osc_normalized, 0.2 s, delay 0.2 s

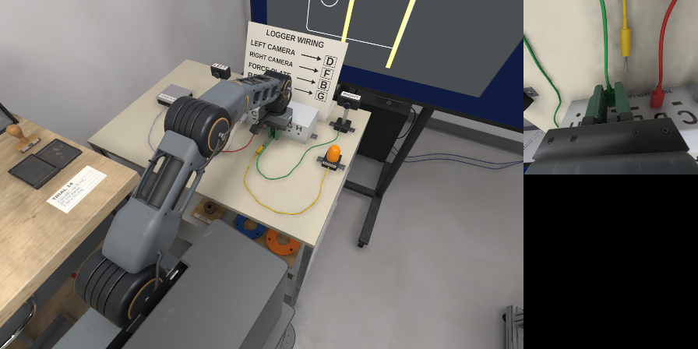R 111 -597 51, 0 -1 -100, 99 11 0, 16. Base. Camera -237 -29 706, 35 -49 -80, -83 -56 -3

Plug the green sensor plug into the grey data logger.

[0.005, -0.020, -0.002, 0.000, 0.000, 0.000, 1.00, 0.000, 0.000, 0.000]
